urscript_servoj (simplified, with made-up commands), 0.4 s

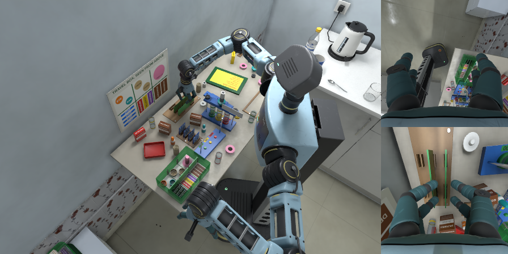R joints 90 64 -105 100 -93 75 67, 471 -318 96, 0 0 -100, -86 51 0, 23, tips 19 -19 131, 19 19 131, -19 20 131, -19 -20 131. L joints 113 96 -85 122 -76 114 10, 323 400 319, 0 -1 -100, 94 -34 0, 112, tips 19 66 131, 19 -66 131, -19 -66 131, -19 66 131. Torso joints 822. Base. Camera 335 632 1190, 6 -57 -82, -99 -13 1
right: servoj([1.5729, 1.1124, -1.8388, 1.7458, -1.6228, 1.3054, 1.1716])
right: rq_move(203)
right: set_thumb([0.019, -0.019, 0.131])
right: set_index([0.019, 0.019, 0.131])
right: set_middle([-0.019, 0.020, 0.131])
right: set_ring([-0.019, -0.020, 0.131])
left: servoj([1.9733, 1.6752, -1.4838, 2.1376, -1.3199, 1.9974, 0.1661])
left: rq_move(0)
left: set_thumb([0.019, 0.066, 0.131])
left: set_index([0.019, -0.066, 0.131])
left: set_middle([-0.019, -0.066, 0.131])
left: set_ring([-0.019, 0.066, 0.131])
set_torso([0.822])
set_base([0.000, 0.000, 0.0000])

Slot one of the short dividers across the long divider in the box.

right: servoj([1.5186, 1.0825, -1.8558, 1.7167, -1.6468, 1.2528, 1.1808])
right: rq_move(255)
right: set_thumb([0.019, -0.008, 0.128])
right: set_index([0.019, 0.001, 0.125])
right: set_middle([-0.019, 0.001, 0.125])
right: set_ring([-0.019, -0.002, 0.126])
set_base([0.000, 0.000, -0.0002])
